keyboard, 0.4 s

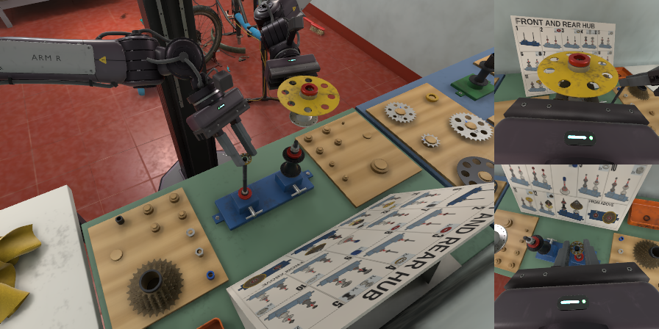R -4 450 366, 51 72 -47, -68 0 -74, 26. L 124 412 469, 24 21 -95, -97 0 -25, 24. Base. Camera 653, 0 80 61, 100 0 0

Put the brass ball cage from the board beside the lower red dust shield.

R> a1 f34 x24 L> x23
